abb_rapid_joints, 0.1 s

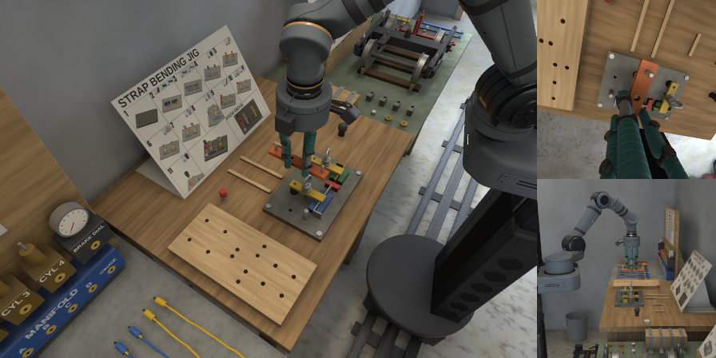R joints -60 39 30 99 -17 61 -41, 487 267 180, -1 -2 -100, 73 -69 1, 36. Torso joints 865. Base. Camera 355 756 741, 25 -58 -77, -93 -37 -2
MoveAbsJ [-60.3,39.3,29.6,99.3,-17.2,60.6,-41.4], vmax, fine, tool0;
g_MoveTo 36.0;
Set_torso [864.8];
Set_base [0.0,0.0,0.0];

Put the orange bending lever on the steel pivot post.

MoveAbsJ [-62.4,37.9,30.4,99.2,-16.8,59.9,-38.7], vmax, fine, tool0;
g_MoveTo 26.9;
